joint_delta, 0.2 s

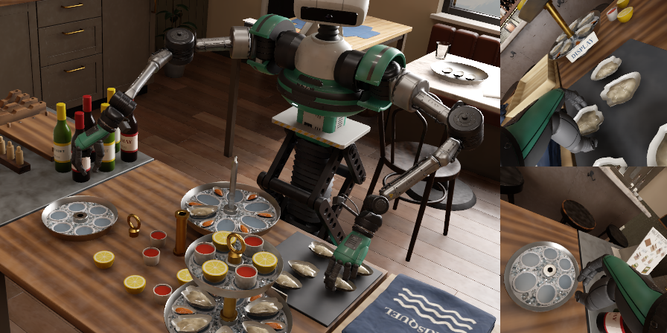R joints 91 44 -107 63 -117 52 -116, 659 -370 137, -1 0 -100, 87 -50 -1, 16, tips 15 31 124, 24 62 125, 7 62 125, -10 40 66, -21 39 60. L joints 67 80 -98 103 44 -29 51, 456 386 34, -1 0 -100, -100 1 1, 64, tips 15 -7 125, 24 -86 126, 7 -87 125, -10 -40 66, -21 -39 59. Torso joints 322. Base. Camera 1738 945 1061, -73 -50 -46, -60 79 9

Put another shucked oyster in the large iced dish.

R500500500500500500500501t500500500i501500500m500500500r500500500l500500500 L500500500500500500500491t500495500i500505500m500505500r500500500l500500500 B500500500
